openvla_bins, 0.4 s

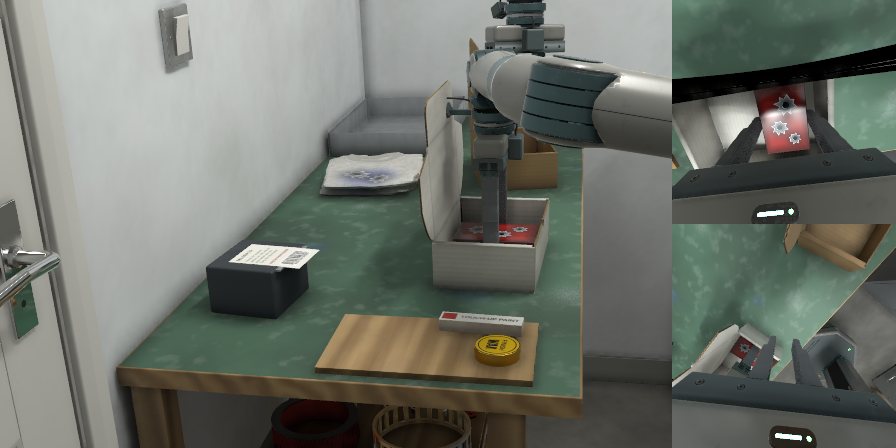R 329 -180 1571, 3 98 20, 98 -7 20, 30. L 262 9 1469, 7 94 32, 30 -33 90, 84. Base. Camera 543, -7 -94 -32

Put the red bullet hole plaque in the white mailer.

128 128 128 128 128 128 59 129 137 131 128 129 128 156 128 128 128
